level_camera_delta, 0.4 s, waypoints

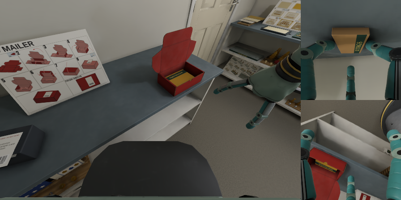R 310 295 253, 0 97 26, -87 13 -48, 142, tips 0 -82 147, 71 41 147, -71 41 147. L -848 442 268, -22 77 60, -69 31 -65, 69, tips 0 41 147, 37 -22 146, -37 -22 146. Base. Head 0 49. Camera 1270, 0 75 66, 100 0 0

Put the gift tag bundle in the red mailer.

R499500500t500499500i500500500m500500500 L501501501500500499478t500493500i495504500m512507500 B500501500
